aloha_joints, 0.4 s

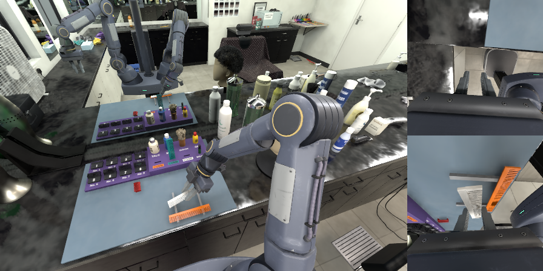R joints -10 32 -7 114 29 43 61, 393 -60 69, -9 58 -81, -98 -18 -1, 27. L joints -86 23 -136 107 3 74 -51, 262 418 243, 0 0 -100, 0 -100 0, 25. Torso joints 582. Base. Camera 51 -24 682, 71 -22 -67, -29 -96 0
[-1.493, 0.397, -2.367, 1.861, 0.057, 1.297, -0.889, 0.23, -0.174, 0.555, -0.129, 1.988, 0.511, 0.750, 1.066, 0.25, 0.582, 0.000, 0.000, 0.000]

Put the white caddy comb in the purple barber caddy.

[-1.493, 0.397, -2.368, 1.860, 0.057, 1.297, -0.889, 0.23, -0.511, 0.606, -0.285, 1.633, -0.042, 1.062, 1.223, 0.21, 0.582, 0.000, 0.000, 0.000]
